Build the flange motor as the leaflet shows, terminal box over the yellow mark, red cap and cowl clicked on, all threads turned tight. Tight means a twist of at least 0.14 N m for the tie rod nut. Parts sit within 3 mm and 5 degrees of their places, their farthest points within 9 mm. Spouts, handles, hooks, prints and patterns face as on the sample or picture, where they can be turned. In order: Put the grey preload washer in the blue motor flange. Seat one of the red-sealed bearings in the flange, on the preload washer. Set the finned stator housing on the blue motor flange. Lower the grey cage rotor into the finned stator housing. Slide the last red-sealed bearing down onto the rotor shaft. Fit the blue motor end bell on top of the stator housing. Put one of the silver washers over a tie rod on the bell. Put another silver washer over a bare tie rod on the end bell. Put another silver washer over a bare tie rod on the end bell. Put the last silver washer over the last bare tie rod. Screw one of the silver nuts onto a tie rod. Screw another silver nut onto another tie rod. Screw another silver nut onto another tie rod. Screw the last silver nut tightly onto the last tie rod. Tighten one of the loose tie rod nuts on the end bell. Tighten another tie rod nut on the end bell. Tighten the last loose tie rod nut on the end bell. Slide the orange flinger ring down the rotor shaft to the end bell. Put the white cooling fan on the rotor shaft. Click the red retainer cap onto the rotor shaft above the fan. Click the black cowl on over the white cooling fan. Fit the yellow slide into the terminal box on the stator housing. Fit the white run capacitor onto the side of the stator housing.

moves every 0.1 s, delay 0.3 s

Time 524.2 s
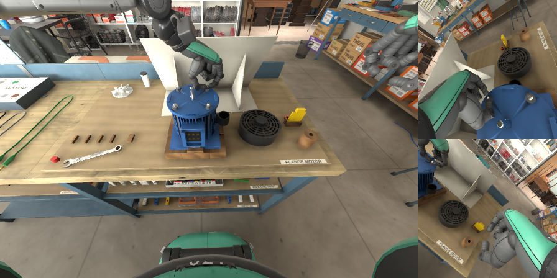C551 R577536313500600500478500598011t517528606i518565607m507543574r490540566l479539560e626534232 L496560346500600500411500454001t518466606i519443608m506457574r490460566l479461559e407510286 E498543

L500501499500503500500t500501500
L500500499500496500500t500503500i500498500r500500501
L499500500500485500500t500503500i500497500
L499500500500475501500t499506501i499494500e493481490
L499500499500470500500t499505500i499493499
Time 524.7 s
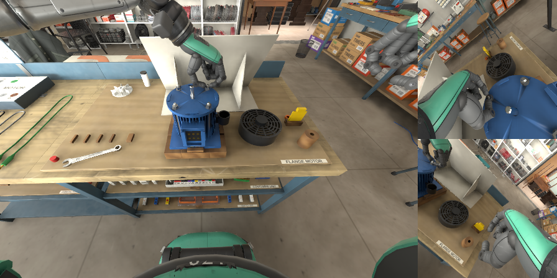C551 R577536313500600500478500598011t517528606i518565607m507543574r490540566l479539560e626534232 L497559346500600500401500484002t518467606i518441609m506457573r490460565l479461559e410516289 E498543

L499499499500471500500t500502500
L499500499500480500500
L500499500
hold
hold
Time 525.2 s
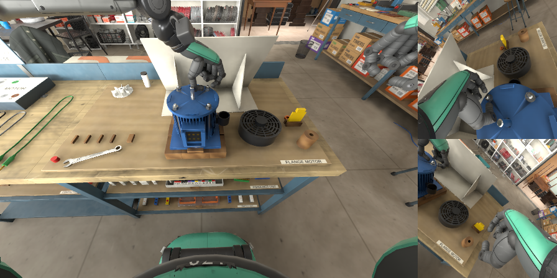C551 R577536313500600500478500598011t517528606i518565607m507543574r490540566l479539560e626534233 L496560346500600500416500446013t517473606i518434608m506457574r490460566l479461560e407508285 E498543

L500496500t500499500i500501500
L500492500t500497499i500502499
L500486500t500499500i500501500e502492497
L500482500
L500484499
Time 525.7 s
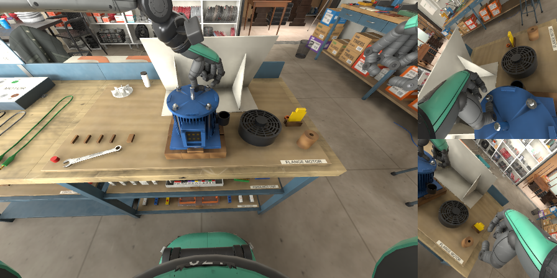C551 R577536313500600500478500598011t517528606i518565607m507543574r490540566l479539560e626534232 L496560346500600500420500440012t518472606i518433608m506457574r490460566l479461560e407506284 E498543

L500489499
L500495500
hold
L500499500
hold
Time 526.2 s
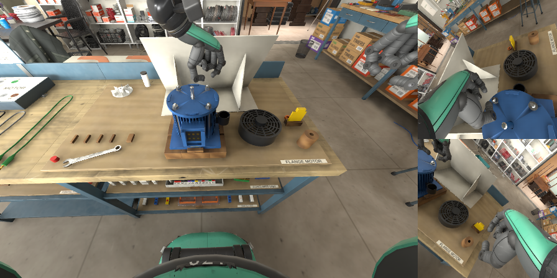C551 R577536313500600500478500598011t517528606i518565607m507543574r490540566l479539560e626534232 L496552346500600500420500440010t518471606i518434608m506457574r490460566l479461560e408503283 E498543

L500499500500499500500
L500497499500495500500
L500495498500491500500
L500494494500487500500
L500494491500485500500
L500495491501484500500
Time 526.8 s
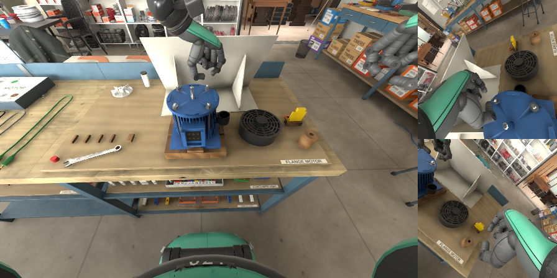C551 R577536313500600500478500598011t517528606i518565607m507543574r490540566l479539560e626534232 L496551346500600500422500438010t518471606i518434608m506457574r490460566l479461560e408502282 E498543

L499497493500483501500e507480490
L500498494500482501500
L500498493500482500500
L500499492500482500500
L500499491500481500500
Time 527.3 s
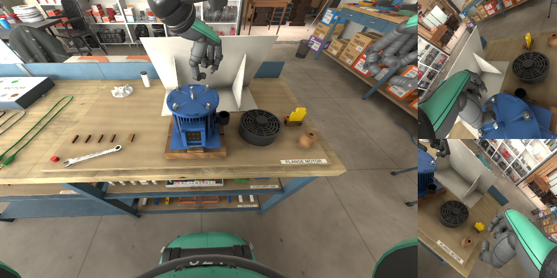C551 R577536313500600500478500598011t517528606i518565607m507543574r490540566l479539560e626534232 L496549343500600500441500419010t518471606i518434608m506457574r490460566l479461560e409494278 E498543

L500499491500481500500
L500499491500482501500e515484492
L500499490500482501500
L500499489500481500500e513490496
L500500488500481500500e510496501
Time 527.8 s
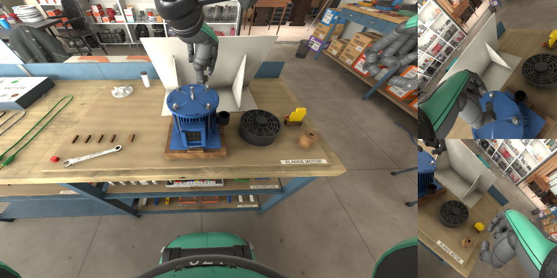C551 R577536313500600500478500598011t517528606i518565607m507543574r490540566l479539560e626534232 L496548339500600500471500404010t518471606i518434608m506457574r490460566l479461560e414486274 E498543

L500500489500482500500e512496501
L500500489500482501500
L500499489500482501500
L501499488500482500500e514496501
L501500488500481500500e512501505
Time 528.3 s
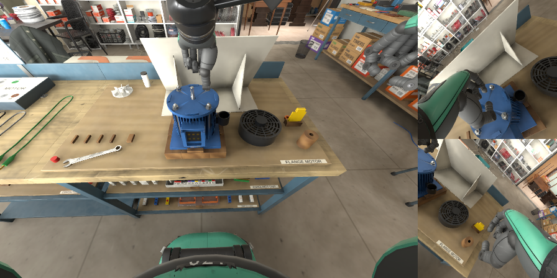C551 R577536313500600500478500598011t517528606i518565607m507543574r490540566l479539560e626534232 L496548333500600500504500400010t518471606i518434608m506457574r490460566l479461560e421481272 E498543

L500501489499481500500
L499501491499482501500
L500502492500486500500
L501505493500490500500e507503505
L500507496e502507509
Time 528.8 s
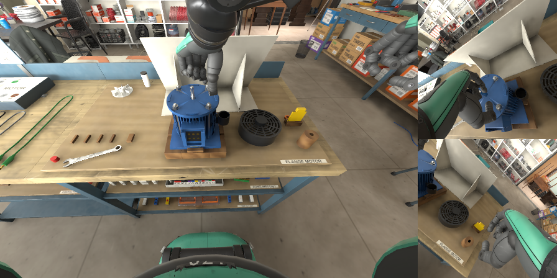C551 R577536313500600500478500598011t517528606i518565607m507543574r490540566l479539560e626534232 L496548326500600500541500409010t518471606i518434608m506457574r490460566l479461560e430479272 E498543

L499509499e499508509
L499506500e499505505
L500503499500500500500e500503503
hold
hold
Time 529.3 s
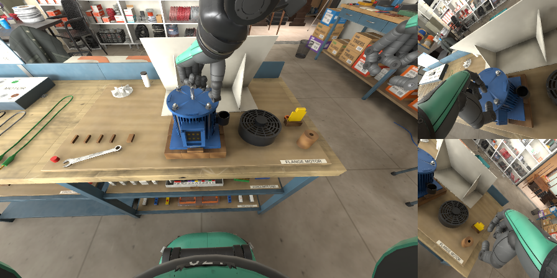C551 R577536313500600500478500598011t517528606i518565607m507543574r490540566l479539560e626534232 L496551324500600500552500414010t518471606i518434608m506457574r490460566l479461560e431481275 E498543

L501504499500501500500
L501509499500502500500
L501513499500503500500
L501513499
L500513499
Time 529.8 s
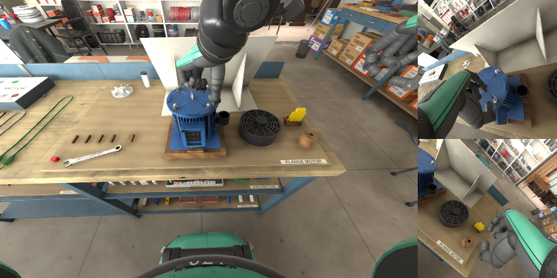C551 R577536313500600500478500598011t517528606i518565607m507543574r490540566l479539560e626534232 L497553324500600500551500414010t518471606i518434608m506457574r490460566l479461560e431482276 E498543

L500511500
L500507500
hold
hold
hold
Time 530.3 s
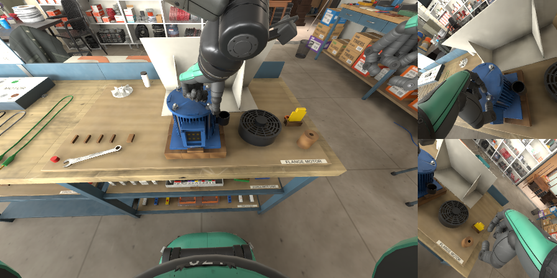C551 R577536313500600500478500598011t517528606i518565607m507543574r490540566l479539560e626534232 L497559324500600500549500413010t518471606i518434608m506457574r490460566l479461560e432484278 E498543

L500499500500498500500t500496500i500505500
L500499500500497500500
L500500500500499500500i501505500
L500500500500502500500t500498500i501505500
L500500500500501500500i501505500
L499499500500501500500t500498500i500505500
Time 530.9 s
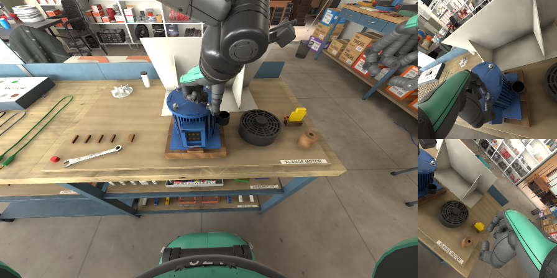C551 R577536313500600500478500598011t517528606i518565607m507543574r490540566l479539560e626534232 L497560324500600500551500414006t518468607i518437608m506457574r490460566l479461560e432484278 E498543

L500500500500516500500i500499500e485500496
L500500501500535500500t501496497i501505497m500500499r500499499l500500499
L500500500499544500500t501491494i502511493m500500497r500500497l501500497e457510495
L500499501499546499500t502486492i503515491
L500500501500546499500m500500497r500500497l501499497e457520496
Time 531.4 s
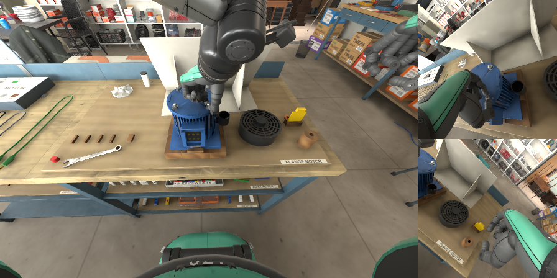C551 R577536313500600500478500598011t517528606i518565607m507543574r490540566l479539560e626534232 L497560324500600500542500409002t518466607i518442609m506457574r490460566l479461560e430484278 E498543

L501500500500547499500t501485492i503515491m500500497r500500497l501500497
L501500500500547499500m500500497l500500498
L502500500500546499500m500500497r499500497l500500498e473529502
L502500500500546499500m500500497l500500498
L502499500500547500500m500500497r500499497l500499498
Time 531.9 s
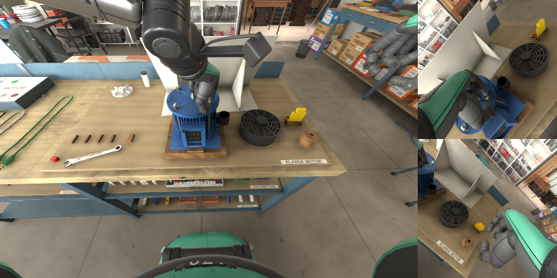C551 R577536313500600500478500598011t517528606i518565607m507543574r490540566l479539560e626534232 L497560325499600500462499407001t518466606i518442608m506457569r491460562l479460555e408493276 E498543

L502499500500547500500
L502499499500547499500t502485491m500499498l500499499e506531518
L502499499501547499500r499499499l500499499
L503499499501547499500
L502500498500548500500e530516522
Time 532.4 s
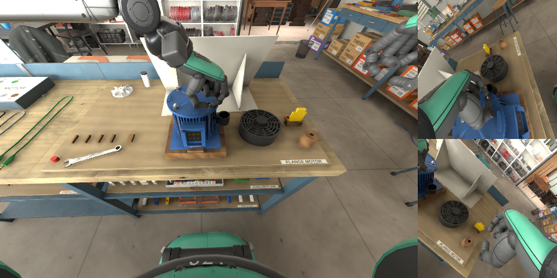C551 R577536313500600500478500598011t517528606i518565607m507543574r490540566l479539560e626534232 L498560325499600499406499466001t518466607i519443608m506457565r490459558l479460552e400510280 E498543

L502500498500545500500t499487493i502512493m500499499r500499499
L502500499500531500500t499496498i500504498m500500499r501500500
L501500499500514500500t500501500i499499500m500501500
L500500499500503501500t500502500i499497500m500501501r500501500
L500501500500494501500t500502500i500496500m500500501
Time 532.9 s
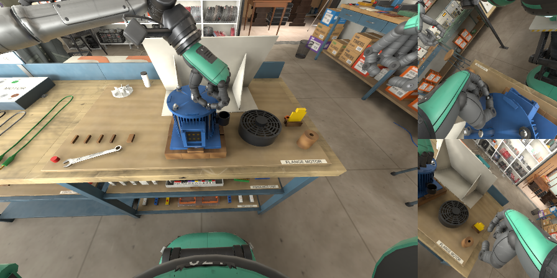C551 R577536313500600500478500598011t517528606i518565607m507543574r490540566l479539560e626534232 L498560325500600500411500546002t520467607i520443609m506455563r490458557l478459552e411521291 E498543

L499501501501474501500t500503500i500496500e481492490
L498501501501455501500t500506500i499493500m500500502r500500502l500501501
Re500500501 L497500500501445501500t498507500i499493500m500501505r500500504l501502503e465478474
L498499499500447500500t498503500m500500506r500501504l500502505
L500498499500466499500t498499500m500500506r500500506l500501504
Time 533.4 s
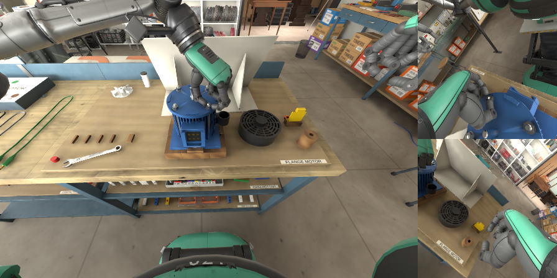C551 R577536313500600500478500598011t517528606i518565607m507543574r490540566l479539560e626534232 L498560325500600500410500544006t520469607i519440608m506456564r490459557l478459552e411521291 E498543

Li499500500m500500505r500500504
Li499501499r500499503l501500502
L499500501501500500500m500500502r500500502
Ll500500502
hold
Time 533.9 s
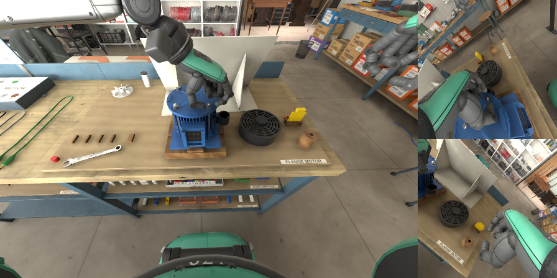C551 R577536313500600500478500598011t517528606i518565607m507543574r490540566l479539560e626534233 L498560325500600499403500476014t518473607i518433608m506457572r490460564l478461557e400512282 E498543

hold
L500500500500502500500t500497499i501503499
L499500501500500500500t500500499i500501500e501496499
L498500500500483500500t500497499i500503499m500500499l501500500
L498500499500465500500t500500501i500501501m500500501l501500501e499469484
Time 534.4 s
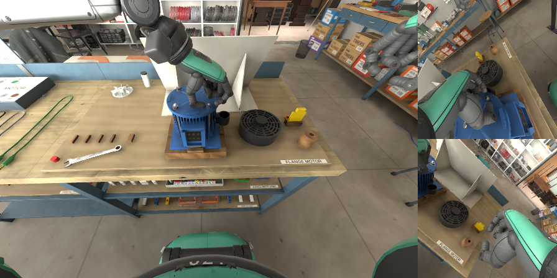C551 R577536313500600500478500598011t517528606i518565607m507543574r490540566l479539560e626534233 L498560325500600500403500476012t518473607i517434608m506457574r490460566l478461559e400512282 E498543

L499499498500468500500t500496501i500504501m500500501
L500499499500483500500i501504501
L500500500500496500500t500496500i501505500
L499501501500502500500t500497500i501505500e501498499
L499500501500501500500i500505500e501497499
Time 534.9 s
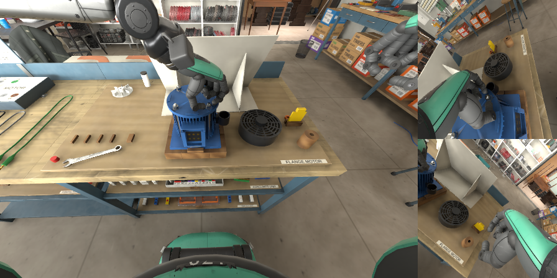C551 R577536313500600500478500598011t517528606i518565607m507543574r490540566l479539560e626534233 L497560325500600500416500446008t518470607i518437608m506457574r490460566l479461560e400503277 E498543

L500499500500499500500t500500498i500503498
L500499499500508500500t502487492i503514490m500500498r500500498l500500498
L500501499500521500500t504476484i506523482m500500497r500500497l500500497
L500500500500529500500t504472479i507527476m500500497
L501500499500531500500t502475484i506524481m500500498r500500498l501500498
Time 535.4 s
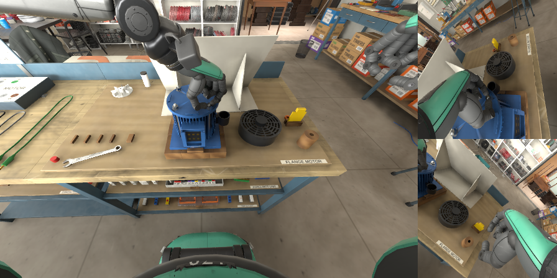C551 R577536313500600500478500598011t517528606i518565607m507543574r490540566l479539560e626534232 L497560325500600500418500443002t517467607i518442609m507457574r490460566l479461560e400501276 E498543

L501500499500523500500t499489494i502512493m500501500r499500500l501500500
L501500499500513500500t498501500i500500499m500500502r500500502l500500501
L501501499500504500500t498502500i500499500r500500502
L500501499500498500500t498503500i500498500l500500501e501496499
L500500500500494500500t499503501i500497500e499492496
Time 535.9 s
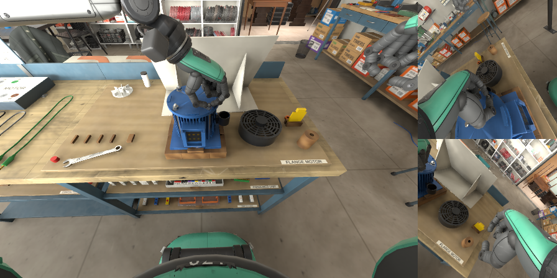C551 R577536313500600500478500598011t517528606i518565607m507543574r490540566l479539560e626534232 L497560325500600500402500481001t521465606i518442609m507457571r490460563l479461557e400512282 E498543

L500499500500492499500t499505500i499494500
L500500499500494500500t499505501i499493500r500500501l500500501
Lt499503500m500500501
Ll500500501
Lt499500499r500500501
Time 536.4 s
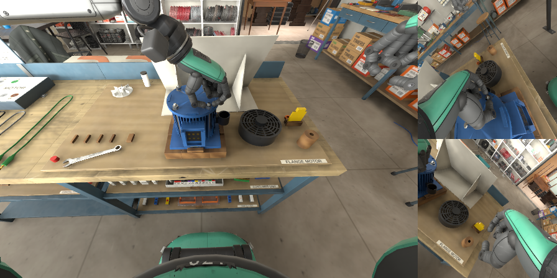C551 R577536313500600500478500598011t517528606i518565607m507543574r490540566l479539560e626534232 L498560325500600500403500477009t519471607i518437608m507457573r490460564l479461558e400510281 E498543

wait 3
L500500500
hold
hold
L499500501500496500500t500499500i500501499
L499500501500493500500t500497500i500503499
L499500500500493500500t500495500i500505500
L500499500500495500500
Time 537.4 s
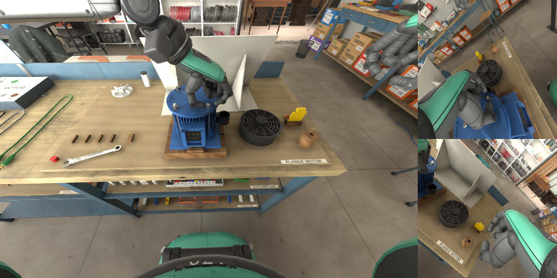C551 R577536313500600500478500598011t517528606i518565607m507543574r490540566l479539560e626534232 L498560325500600500403500476012t517472606i517433608m507457574r490460566l479461559e400510281 E498543

L500500500500499500500i500505500
L500500500500502500500i501505500
L500500500500501500500t500499500i500505500
L500499500500501500500t500498500i500505500
L501499500500514500500t500497500i500500499
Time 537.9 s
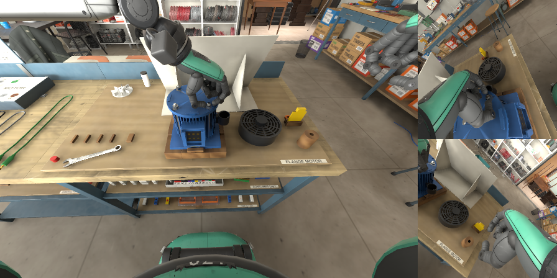C551 R577536313500600500478500598011t517528606i518565607m507543574r490540566l479539560e626534233 L497560325500600500405500468005t517468606i518438608m507457574r490460566l479461559e400508280 E498543

L501500500500530500500t501498499i501503498e508517513
L501501500500538499500t501498498i501504497m500500498r500499498l500500498
L502501500499540499500t500498498i501505498m500500497
L501500499499541500500t500497498r500500497
L501500499500539500500e528509517
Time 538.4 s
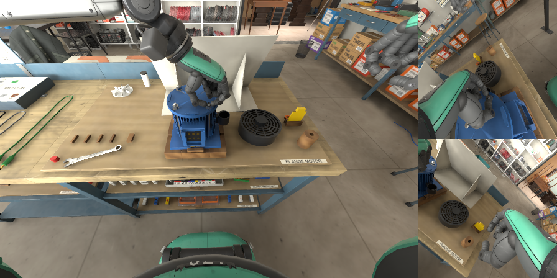C551 R577536313500600500478500598011t517528606i518565607m507543574r490540566l479539560e626534233 L498560325499600500401499488001t518466606i518442608m507457574r490460566l479461559e401512283 E498543

L500500499500526500500t500499500i500502500m500500501r500500501
L499500499500512500500t500501500i500499500l500500501
L499500499500502500500t500502501i500498500
L499500500500494500500t500503500i500497499
L499500501500476500500t500504500i499497500
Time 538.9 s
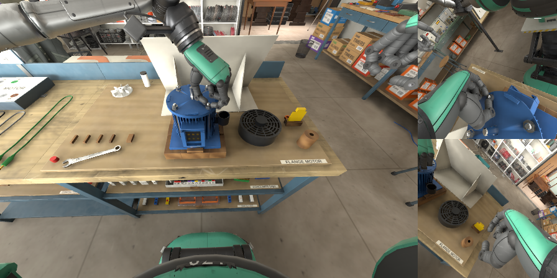C551 R577536313500600500478500598011t517528606i518565607m507543574r490540566l479539560e626534232 L498560325500600500414500551001t518466606i518442608m507457571r490460563l478461557e413519291 E498543

L499500500500459501500t500506501i499493500m500500501
Re501500500 L498500499500450500500t499504500r500500501l501500501e469479476
L498499499501452500500t499502500m500500502
L499499499501469499500i500499500
L500499499500488499500
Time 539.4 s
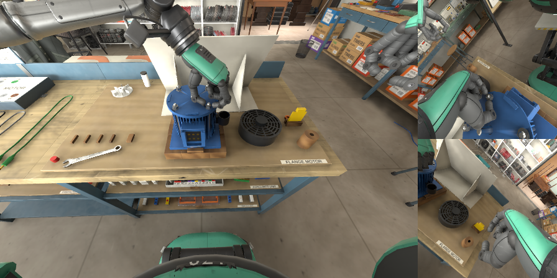C551 R577536313500600500478500598011t517528606i518565607m507543574r490540566l479539560e626534232 L498560325499600500403499524009t518471606i518437608m507457572r490459565l478461558e407518288 E498543

hold
hold
hold
hold
L500500500500502500500t500499500i500502500
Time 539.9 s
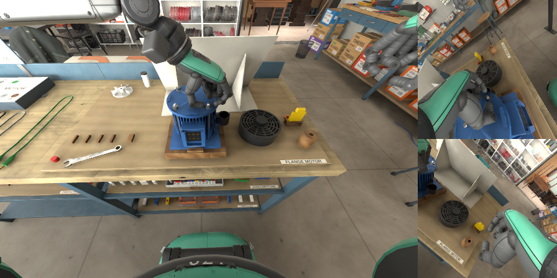C551 R577536313500600500478500598011t517528606i518565607m507543574r490540566l479539560e626534232 L497560325500600500402500478012t517473606i517433608m507457574r490459566l479461559e400511281 E498543

L501500500t500496499i500504498m500500498r500500499l500500499
L500500500500490500500t500498499i500502499m499500500r499500500l500499500
L499500499500479501500t500499500i500502500l500500501
L499499499500481500500t500497501i500504501m500500501l500500501e500482491
L500499499500490500500
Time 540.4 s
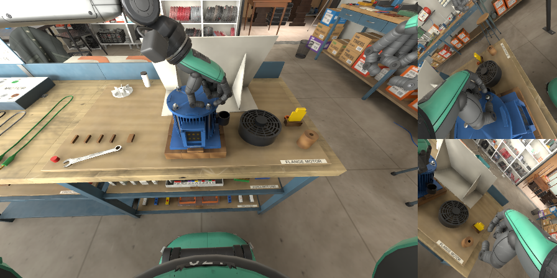C551 R577536313500600500478500598011t517528606i518565607m507543574r490540566l479539560e626534233 L498560325500600500402500480010t517471606i518435607m507457574r490459565l479461559e400511282 E498543

L500500500501498500500t500496500i500505500
L500500500501502500500t500497500i501505500
L500500500500501500500i501505500
Lt500502500i500501500
L500500500500510500500t500498498i500503498m500500499l500500499
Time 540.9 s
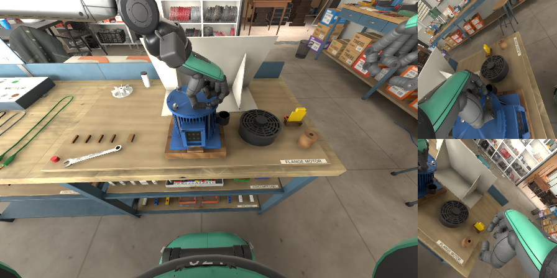C551 R577536313500600500478500598011t517528606i518565607m507543574r490540566l479539560e626534233 L497560325500600500409500458004t517467606i518440608m506457574r490459566l479461560e400505279 E498543

L500500500500523500500t501496498i501504498m500500498r500500499
L500500501500530500500r500500498l500500498
L501500501500530500500t500498499r500500499
L501501500500521500500t499499499i500501499m500500501l500500501e509511510
L500501499499510500500t499501500i499500500r500500501
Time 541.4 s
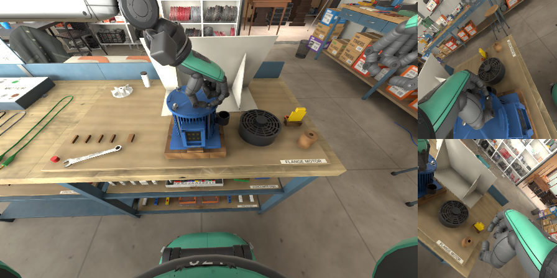C551 R577536313500600500478500598011t517528606i518565607m507543574r490540566l479539560e626534233 L497560325500600500404500473002t518466606i518442608m507457573r490459565l478461559e400509281 E498543

L500501499500502500500t499502500i499499500
L500500499500496500500t500503501i500498500r500500501
L499500500500485500500t500503501i500497500
L499500500500476500500t499506501i499493500
L499499499500482500500t500503500e493487490
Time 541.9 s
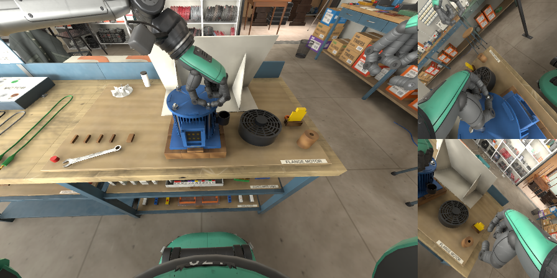C551 R577536313500600500478500598011t517528606i518565607m507543574r490540566l479539560e626534232 L498560325500600500400500504003t518467606i518442608m507457573r490459565l478461559e403515285 E498543

L500499499500493500500m500500501l501500500
hold
hold
hold
hold
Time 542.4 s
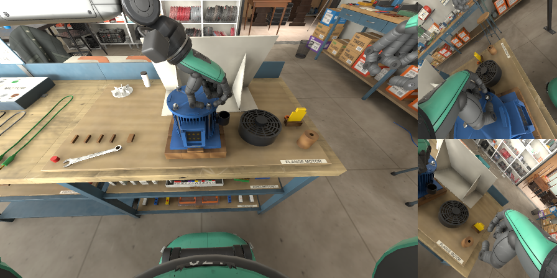C551 R577536313500600500478500598011t517528606i518565607m507543574r490540566l479539560e626534233 L498560325500600500402500479012t517473607i517434608m507457574r490459566l478461559e400510281 E498543

L500496499t500499500
L500492500
L500486500
L500482500
L500484499
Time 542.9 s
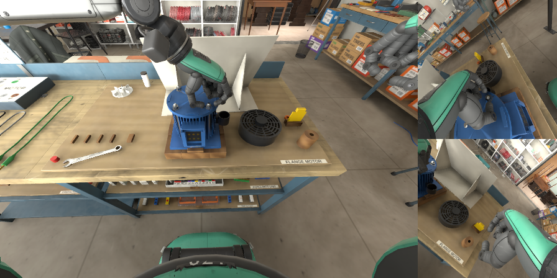C551 R577536313500600500478500598011t517528606i518565607m507543574r490540566l479539560e626534232 L498560325500600500402500479012t518472607i517434608m507457574r490459566l479461559e400510281 E498543

L500489500
L500494500
hold
hold
hold
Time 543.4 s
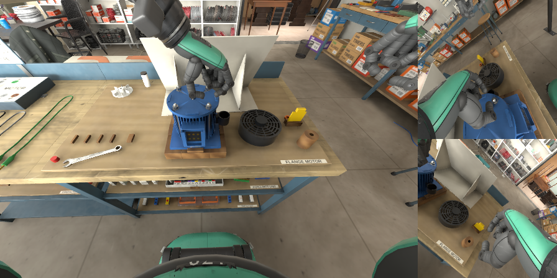C551 R577536313500600500478500598011t517528606i518565607m507543574r490540566l479539560e626534233 L498552325500600500402500479011t518471607i517434608m507457574r490459566l479461559e401508281 E498543

R495500501 L495499499500498500500
R489501503 L489498498500496500500e491496491
R479502506 L480496496500492500500
R469503509 L471494493500488500500
R459505513 L462493492500484500500
R452505515 L457492491500483500500e469501465
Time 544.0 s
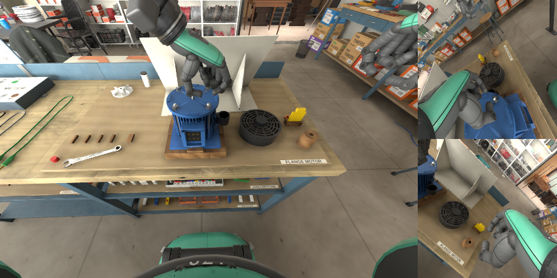C551 R575536314500600500478500598011t517528606i518565607m507543574r490540566l479539560e626533234 L495552325500600500403500476011t518471607i517434608m507457574r490459566l479461559e399508279 E498543

R449506516500501500500 L455491490500482500500e471502462
R448506515 L455491490500481501500
R448506516500500501500 L455491490500481501500
R448506516e476474539 L454491490500482501500
R448506516 L454491490499482501500
